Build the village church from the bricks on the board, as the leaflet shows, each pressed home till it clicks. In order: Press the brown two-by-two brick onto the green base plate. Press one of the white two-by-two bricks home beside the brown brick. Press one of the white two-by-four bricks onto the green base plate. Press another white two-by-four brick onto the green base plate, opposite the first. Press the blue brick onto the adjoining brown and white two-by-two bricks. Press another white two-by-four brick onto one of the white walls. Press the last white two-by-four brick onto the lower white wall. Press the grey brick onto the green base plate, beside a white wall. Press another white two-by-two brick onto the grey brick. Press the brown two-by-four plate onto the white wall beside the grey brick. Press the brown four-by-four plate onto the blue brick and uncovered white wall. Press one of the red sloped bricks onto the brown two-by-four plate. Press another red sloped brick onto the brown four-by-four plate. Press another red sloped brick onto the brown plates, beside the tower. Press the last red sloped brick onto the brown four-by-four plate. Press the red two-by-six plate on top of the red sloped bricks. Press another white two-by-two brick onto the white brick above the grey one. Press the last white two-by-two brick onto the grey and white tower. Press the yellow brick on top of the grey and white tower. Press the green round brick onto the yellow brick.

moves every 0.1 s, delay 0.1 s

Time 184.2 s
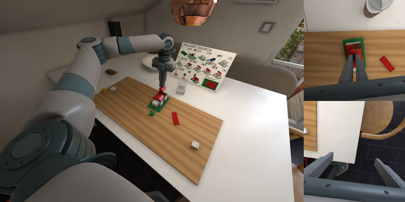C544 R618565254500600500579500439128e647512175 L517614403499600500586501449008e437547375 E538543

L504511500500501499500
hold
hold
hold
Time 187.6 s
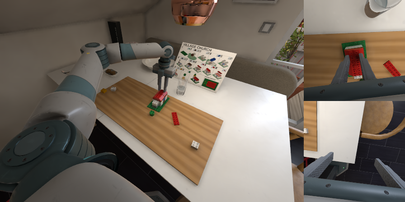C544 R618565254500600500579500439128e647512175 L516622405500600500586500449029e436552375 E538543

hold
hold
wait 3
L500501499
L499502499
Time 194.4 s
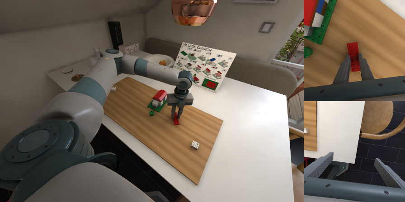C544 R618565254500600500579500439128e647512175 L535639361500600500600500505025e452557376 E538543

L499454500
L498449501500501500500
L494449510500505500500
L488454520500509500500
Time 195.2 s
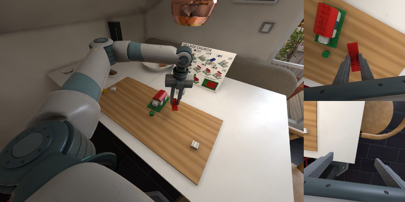C544 R618565254500600500579500439128e647513176 L529615371500600500599500488025e443547376 E538543

L467498558500525500500
L468500557501525500500
L470505553501523500500
L473510546501521500500e487505498
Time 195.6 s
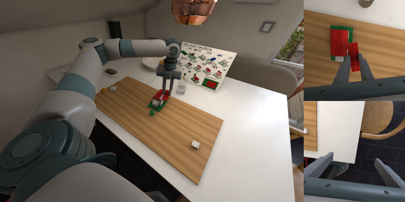C544 R618564254500600500579500439128e647512175 L519614389500600499593500463025e434548374 E538543

L481513532501514500500
L489513518501509500500
L495509508
hold
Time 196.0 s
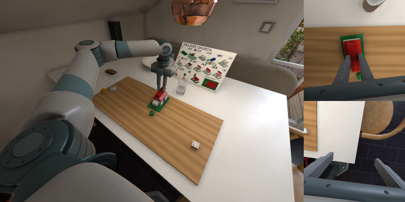C544 R618565254500600500579500439128e647512175 L513619399500600500586500449025e432550374 E538543

hold
hold
hold
L500501499
L500503498500499500500
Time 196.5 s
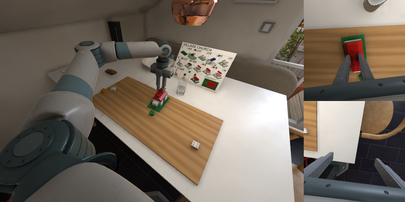C544 R618565254500600500579500439128e647512175 L513619400500600500585500448025e432550374 E538543

L500505498
L500505499
L500504499
L500503499
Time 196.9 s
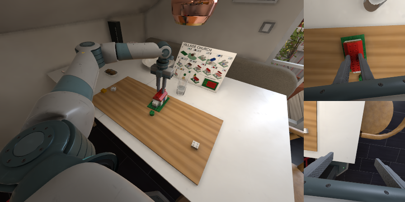C544 R618565254500600500579500439128e647512175 L513621400500600500586500449025e432551374 E538543

L500502499
L500502499
L499503499
L499506499
L499517499
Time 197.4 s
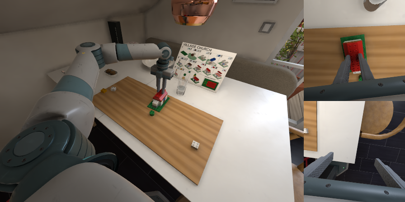C544 R618565254500600500579500439128e647512176 L513622400500600500586500449025e432551374 E538543

L499528499
L499530499
L499525499
L499514500
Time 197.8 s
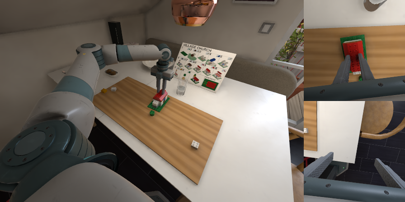C544 R618565254500600500579500439128e647512177 L514623401500600501586500449025e433552375 E538543

L499503499
L499500499
hold
hold
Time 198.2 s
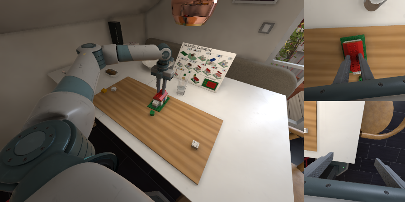C544 R618565254500600500579500439128e647512176 L513623400500600500586500449025e432552374 E538543

hold
hold
hold
L499500499500500500510
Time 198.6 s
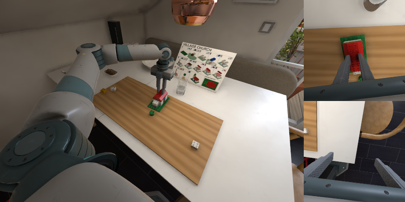C544 R618564254500600500579500439128e647512176 L513623400500600500586500449025e432552374 E538543

L499500499500500500508
hold
hold
L499498500
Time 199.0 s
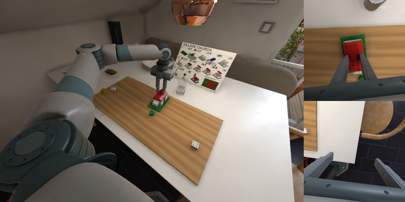C544 R618565254500600500579500439128e647512175 L513623400500600500586500449033e432552374 E538543

L499494500
L497487500e501492500
L491477502500499500500
L481469506500498500500
L465471511500496500500
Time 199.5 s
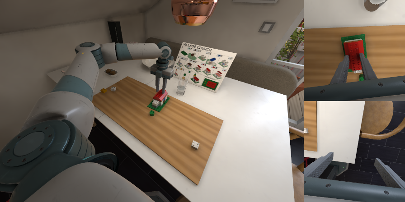C544 R618565254500600500579500439128e647512175 L512619400500600500586500449033e430549373 E538543

L450479516500494500500
L439489520500492500500
L434495522500491500503
L433499523500491500500e458501484
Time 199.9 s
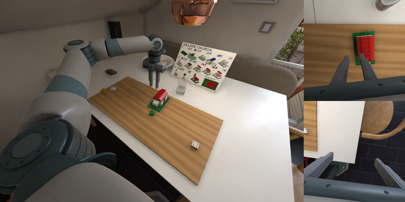C544 R618565254500600500579500439128e647512175 L497613405500600500589500455033e417549369 E538543

L432501523500491500504
L432503523500491500500
L432505523500492500500
L432508522500492501500
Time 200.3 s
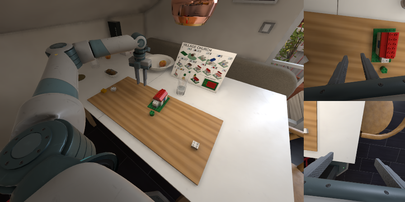C544 R618565254500600500579500439128e647512175 L478614412501600500593499462039e407550365 E538543

L433511522500492501503
L434513522500491501500
L434515522501491500500
L434516522501491500500
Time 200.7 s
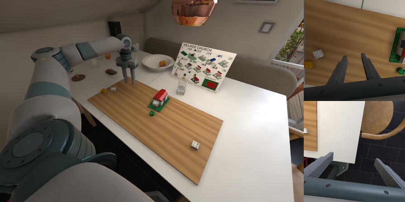C544 R618565254500600500579500439128e647512175 L457617419500600499596500471042e397552359 E538543

L434518522501492500500
L436519521501492501500
L439522520501492501500
L449525517501493501500
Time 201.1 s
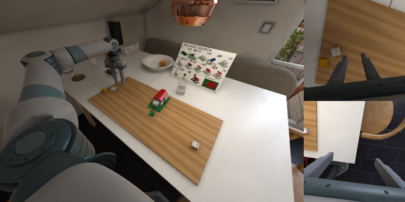C544 R618565254500600500579500439128e647512176 L435624427501600500598499481042e390554354 E538543

L460528513
L475525508500497500500
L487519503
L495511501
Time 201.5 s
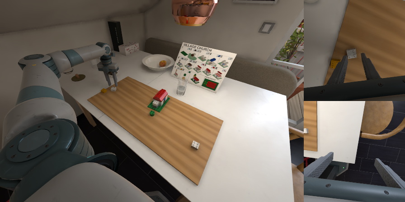C544 R618565254500600500579500439128e647512176 L422632431500600500599500486042e389556353 E538543

hold
L500500499
hold
hold
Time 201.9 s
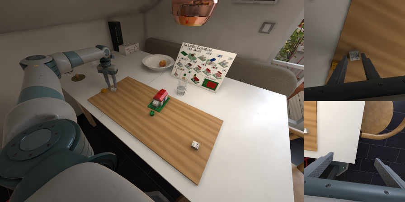C544 R618565254500600500579500439128e647512176 L421634431500600500599500487042e389557353 E538543

hold
hold
L501498498
Le501497502
L501498498
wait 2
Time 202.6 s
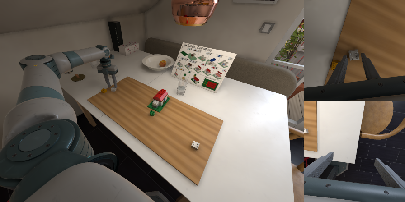C544 R618565254500600500579500439128e647512176 L422634431500600500599500487042e389556353 E538543

hold
hold
L500501499
L500505499
L500511499
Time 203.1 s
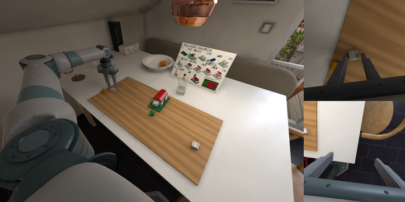C544 R618565254500600500579500439128e647512176 L422635431500600500599500487042e389556353 E538543

L500516499
L499515499
L499512499
L500506499
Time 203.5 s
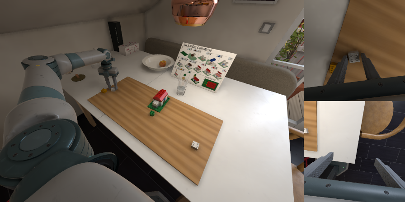C544 R618565254500600500579500439128e647513175 L422640431500600500599500487042e390557353 E538543

hold
hold
L500499499501500500460
L500499499501500500460
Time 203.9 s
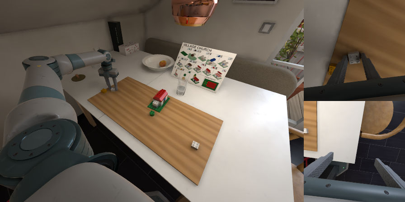C544 R618565254500600500579500439128e647512176 L422641431500600500599500487030e390558354 E538543

L500499499500500500490
L500499499500500500490
L500498499500500501490
L500494499
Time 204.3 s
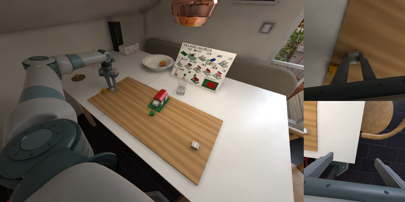C544 R618565254500600500579500439128e647512176 L422641431500600500599500487030e390558354 E538543

L501487498
L507475494500501500500
L515465489500502500500
L529460482500504500500
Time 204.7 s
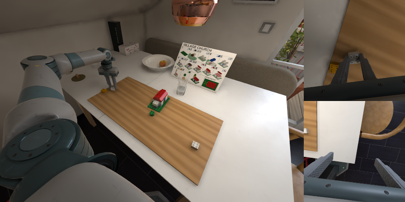C544 R618565254500600500579500439128e647512175 L423635430500600500599500486030e389556353 E538543

L541461476500506500500
L550465471500507500500
L554468468499508500500
Re500501501 L556470466499508500500e509492507
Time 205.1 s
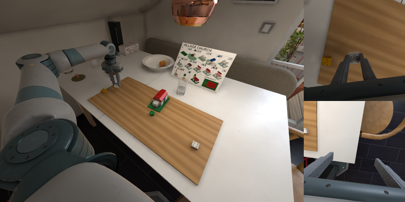C544 R618565254500600500579500439128e647512176 L437624422499600501598501479030e388555353 E538543

L558472466499508499500e514490510
L559475465499509499500
L559477464499509499500
L560481464500509500500
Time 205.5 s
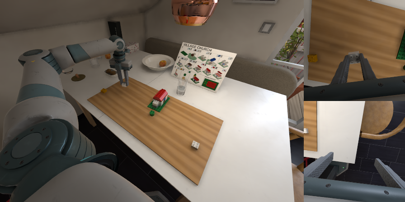C544 R618565254500600500579500439128e647512176 L456616412500600500595500470030e392551356 E538543

L561483464500509500500
L561487463500509500500
L561491463499509500500
L562494463499508499500e537492520
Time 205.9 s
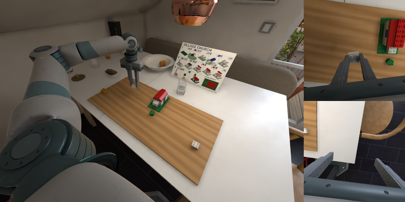C544 R618565254500600500579500439128e647512176 L472612403499600501593501462030e398550360 E538543

L562497463499508499500
L561499464500508499500
L558503465500509500500
L549511470500507500500
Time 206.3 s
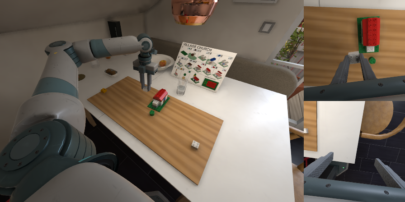C544 R618564254500600500579500439128e647512176 L494611391500600500588500453030e413547367 E538543

L538519477500506500500
L523521485
L512518492
L504511496
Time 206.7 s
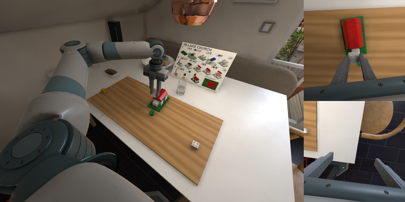C544 R618564254500600500579500439128e647512176 L504616385499600500586501449030e420549370 E538543

hold
L500501499
hold
hold
hold
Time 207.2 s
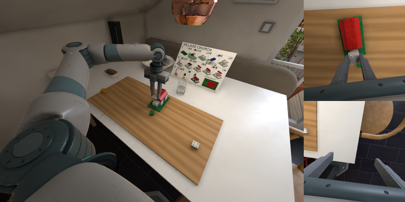C544 R618564254500600500579500439128e647512176 L504618385500600500586500448030e421550371 E538543

hold
L498499500
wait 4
L501503500
L502506500500499500500
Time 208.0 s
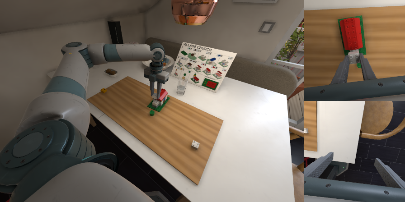C544 R618564254500600500579500439128e647512176 L504618385500600500586500448030e420550370 E538543

L502513500
L501518500
L500520500
L500518501
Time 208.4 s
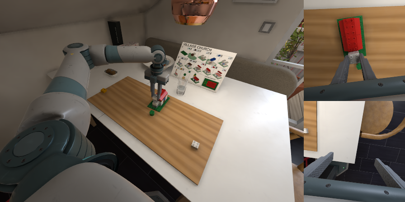C544 R618564254500600500579500439128e647512176 L505623385499600500586501449030e421552371 E538543

L500513501
L500509500
L500506500
L500504500
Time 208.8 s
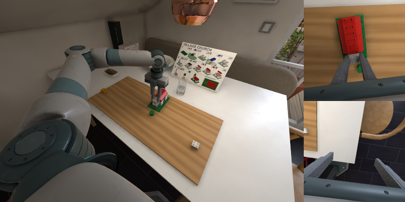C544 R618564254500600500579500439128e647512176 L505627386499600500586500449030e421554371 E538543

L500503500
hold
L500503499
L500505499
L500509499e501500501
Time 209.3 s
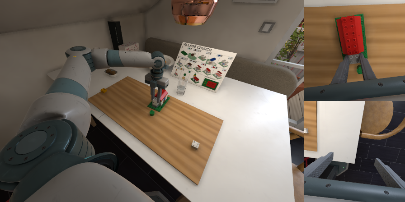C544 R618564254500600500579500439128e647512176 L505628386499600500586501449030e422554371 E538543

L499512499
hold
hold
L499506499
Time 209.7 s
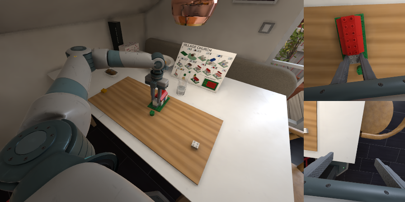C544 R618565254500600500579500439128e647512176 L505629387500600500586500449030e422554372 E538543

L499502499
hold
L499501499
hold
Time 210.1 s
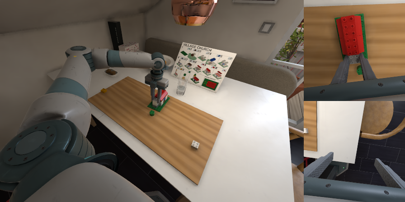C544 R618565254500600500579500439128e647512176 L505629386500600500586501449030e422554371 E538543

hold
L499499499
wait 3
L500499499500500500510
hold
hold
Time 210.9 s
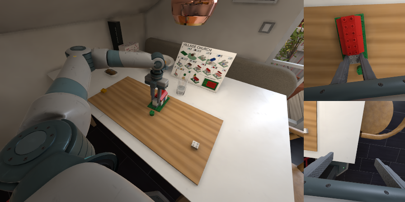C544 R618565254500600500579500439128e647512176 L505629386500600500586501449032e422554371 E538543

hold
hold
L499495499
L499490499
L500478498
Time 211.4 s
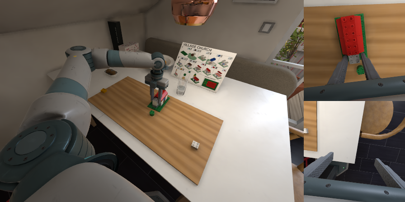C544 R618565254500600500579500439128e647512175 L505628386500600500586500449040e422553371 E538543

L502465496
L509459486
L518459472
L527470458
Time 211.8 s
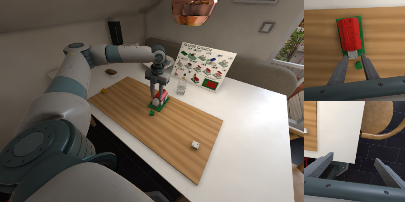C544 R618565254500600500579500439128e647512175 L507617383500600500586500449040e423550371 E538543

L534483447e535490509
L538493441500501500500e542490509
L540500437
L541504436
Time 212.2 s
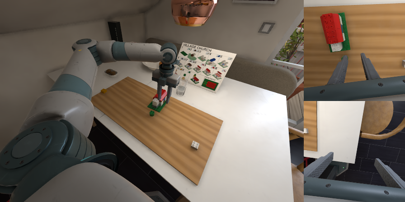C544 R618565254500600500579500439128e647512176 L517614368500600501586501449040e431547373 E538543

L541506436499501500503
L541510437
L540514438
L539517439
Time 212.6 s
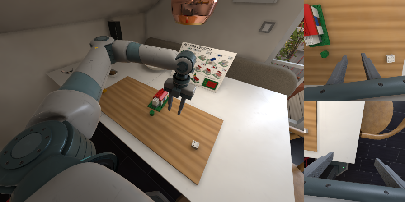C544 R618564254500600500579500439128e647512176 L532616347499600501586501448043e453546376 E538543

L539520439e568509496
L538522440e569509492
L538524441
L533527448
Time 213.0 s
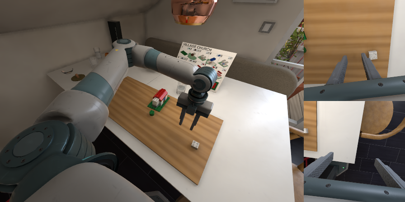C544 R618564254500600500579500439128e647512176 L544622328499600500585501448043e475549375 E538543

L527530457
L517528471500501499500
L509523484
L503514493
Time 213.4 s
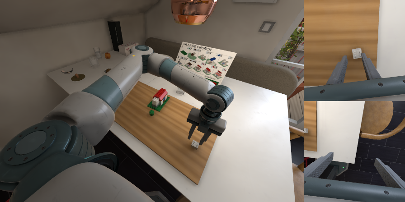C544 R618564254500600500579500439128e646512176 L552631317499600501585501448043e488554372 E538543

hold
hold
hold
hold
L500503500
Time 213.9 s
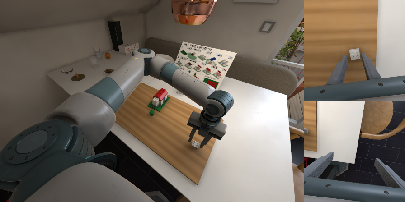C544 R618564254500600500579500439128e646512176 L552633316500600500585500447043e489556371 E538543

L501507500500499500500
L502512500
L502516500
L500515500
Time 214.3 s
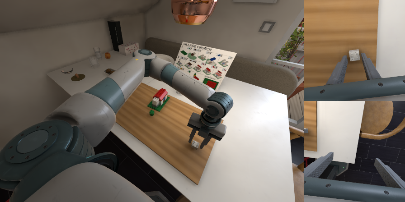C544 R618564254500600500579500439128e646512176 L553636317500600500585501448043e489557371 E538543

L499513500
L499507500
hold
hold
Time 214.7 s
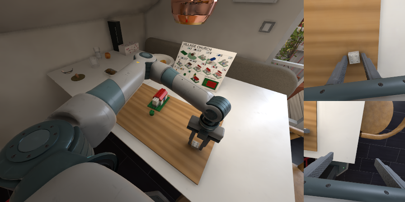C544 R618564254500600500579500439128e646512176 L553640317499600500585501448043e490560371 E538543

L499500500500500500460
L499500500500500500460
L499499500500500500469
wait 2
L499494500
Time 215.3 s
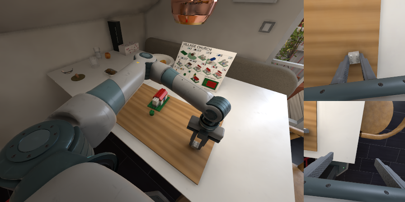C544 R618564254500600500579500439128e646512176 L553640317499600500585501448030e490560371 E538543

L498488501
L494475506
L489465514
L480460527
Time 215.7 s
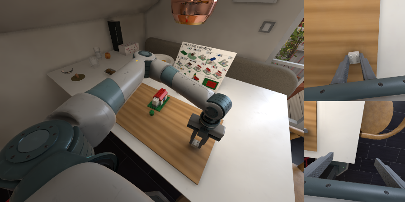C544 R618564254500600500579500439128e646512176 L552634318500600501585501448030e487557372 E538543

L472462538e450474514
L466464546e442477513
L463467551e437478511
L462470553500500500500e435483508
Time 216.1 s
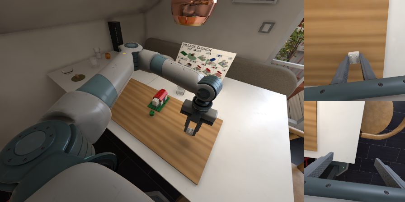C544 R618565254500600500579500439128e647512176 L543624331500600500585500448030e471550375 E538543

L461472554e437486504
L461474555e438488501
L459478556
L459482557
